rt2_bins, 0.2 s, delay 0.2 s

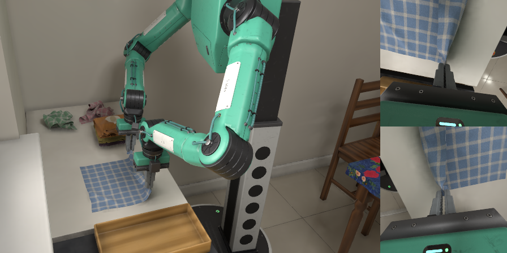R 395 -16 847, 9 1 -100, 98 16 9, 6. L 354 218 846, 8 1 -100, -99 -15 -8, 2. Base. Camera 501 1206 1633, -24 -84 -49, -97 23 7

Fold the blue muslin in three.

0 138 129 123 125 140 126 245 137 129 123 126 139 128 255 128 128 128
